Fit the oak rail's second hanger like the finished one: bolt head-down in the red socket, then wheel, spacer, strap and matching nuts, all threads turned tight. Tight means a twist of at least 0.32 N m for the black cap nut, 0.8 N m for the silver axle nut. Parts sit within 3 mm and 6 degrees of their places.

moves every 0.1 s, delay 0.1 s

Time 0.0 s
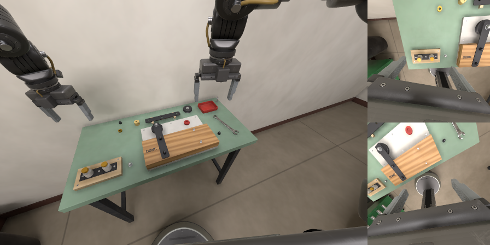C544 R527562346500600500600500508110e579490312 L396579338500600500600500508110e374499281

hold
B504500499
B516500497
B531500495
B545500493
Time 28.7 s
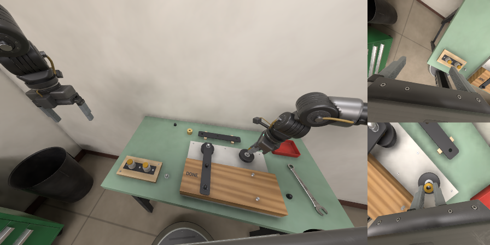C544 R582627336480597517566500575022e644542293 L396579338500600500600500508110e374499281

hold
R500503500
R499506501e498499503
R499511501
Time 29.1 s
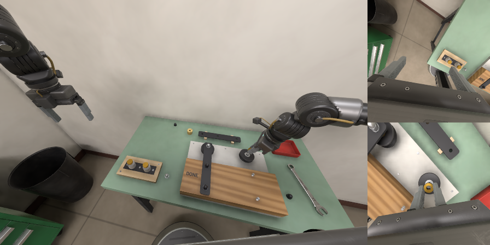C544 R582627336480597517566500575022e645542293 L396579338500600500600500508110e374499281

R498514500
R499516499
R500514500
R500510500
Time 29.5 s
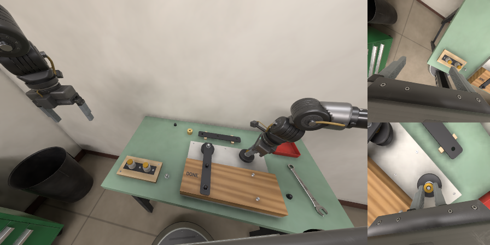C544 R581632336481597517566500575022e644544295 L396579338500600500600500508110e374499281

R500506500
hold
hold
hold
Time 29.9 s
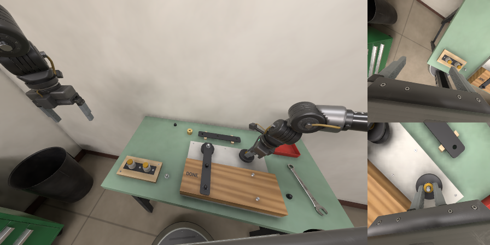C544 R581636336480597517566500575022e643546295 L396579338500600500600500508110e374499281

R500501500500500500514
hold
hold
hold
R500499500500500500518
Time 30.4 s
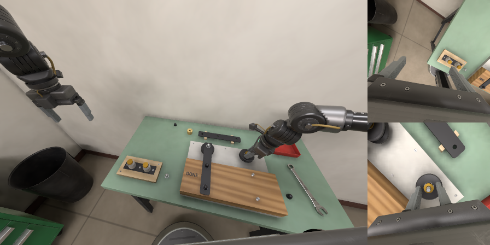C544 R581636336481597517566500575036e643546295 L396579338500600500600500508110e374499281

R500491499
R498483502500499500500
R490481512500494500500
R481484525500489500500
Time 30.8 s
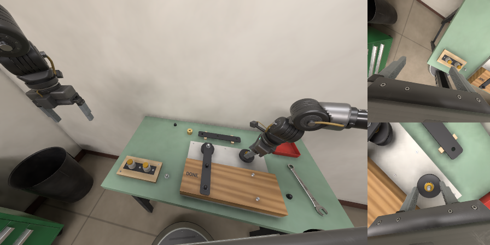C544 R581633336480597517566500576054e644544295 L396579338500600500600500508110e374499281

R471491540500484500500e468488537
R464497550500481500500e459490544
R460499554500479500500e450493547
R461500552500480500500e450497542
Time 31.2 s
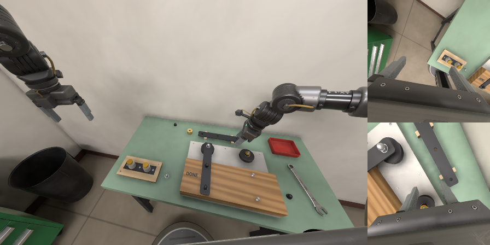C544 R570628351477597513548500588054e632540309 L396579338500600500600500508110e374499281

R466500545501482500500e452498535
R474500535501485500500
R485500520501491500500
R495502508
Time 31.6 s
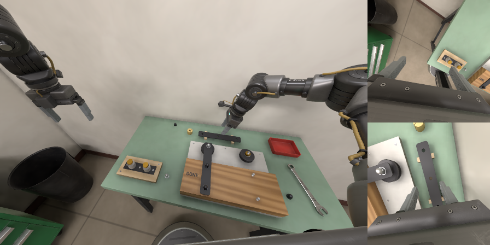C544 R556628370475597506523500597054e612538323 L397579338500600500600500508110e374499280

R500505502500499500500
R501507500
R500506500
hold
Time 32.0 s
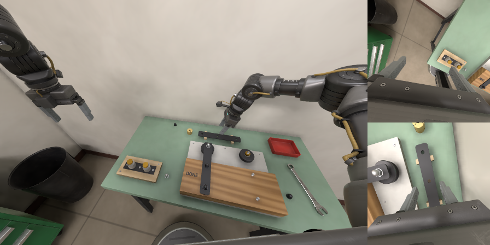C544 R554630372475597505520500598054e609540325 L396579338500600500600500508110e374499281

hold
hold
hold
hold
R501509500
